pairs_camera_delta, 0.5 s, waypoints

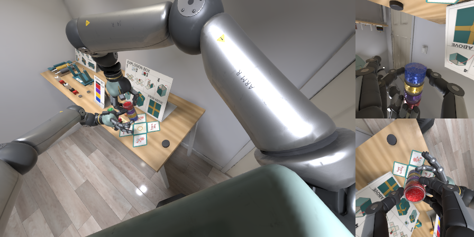R -237 -63 563, -1 62 78, -86 40 -32, 42, tips 0 -31 144, 23 17 145, 0 29 147, -23 21 146. L -244 -6 633, 100 -6 1, -5 -77 64, 40, tips 0 31 144, 23 -78 145, 0 -27 146, -23 -78 145. Base. Camera 655, 0 -63 -78

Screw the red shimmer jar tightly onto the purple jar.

R: position x=-1 y=+0 z=+2 rotation rx=-0.5 ry=+40.4 rz=+50.4 grip=-15 thumb thumb_x=+0 thumb_y=+13 thumb_z=-3 index index_x=+0 index_y=-2 index_z=-1 middle middle_x=+0 middle_y=-14 middle_z=-3 ring ring_x=+0 ring_y=-4 ring_z=-1 | L: position x=+0 y=+0 z=-1 rotation rx=-0.1 ry=+0.0 rz=+0.0 grip=-15 thumb thumb_x=+0 thumb_y=-33 thumb_z=-14 index index_x=+0 index_y=+0 index_z=+0 middle middle_x=+0 middle_y=+49 middle_z=-27 ring ring_x=+0 ring_y=-1 ring_z=+0 | base forward=+0 left=+0 turn_left=+0.0
